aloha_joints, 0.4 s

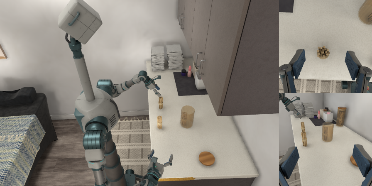R joints 0 27 28 125 -71 80 -50, 380 -248 312, 40 91 -7, 91 -40 8, 96. L joints -4 43 23 131 -134 94 14, 414 425 192, 59 1 -81, 1 -100 0, 75. Torso joints 537. Base. Camera 316 -912 1299, -4 77 -64, 100 -1 -7
[-0.076, 0.751, 0.395, 2.282, -2.332, 1.633, 0.244, 0.78, -0.007, 0.477, 0.491, 2.182, -1.241, 1.398, -0.869, 1.00, 0.537, 0.000, 0.000, 0.000]

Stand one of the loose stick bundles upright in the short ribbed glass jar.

[0.033, 0.833, 0.270, 2.185, -2.271, 1.726, 0.290, 0.75, -0.007, 0.477, 0.490, 2.180, -1.242, 1.398, -0.870, 1.00, 0.537, 0.000, 0.000, 0.000]
